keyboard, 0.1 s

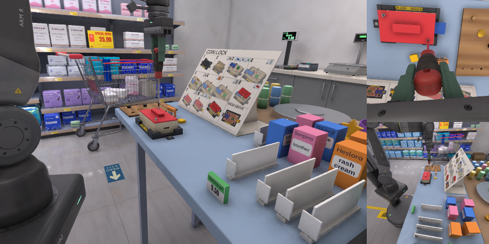R -84 34 750, -1 100 -1, -61 0 79, 31. Base. Camera 266, 1 33 94, 100 -3 0

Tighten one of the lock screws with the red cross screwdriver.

> q13 x31
